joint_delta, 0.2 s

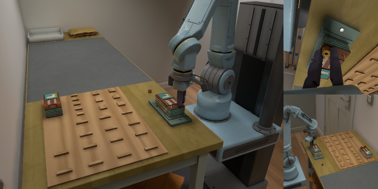R joints -14 -1 12 138 -13 50 66, 314 124 847, 0 0 -100, 80 60 0, 15. Torso joints 334. Camera 714 749 1247, -34 -83 -45, -92 38 -1

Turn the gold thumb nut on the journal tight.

R507500500501501497744485
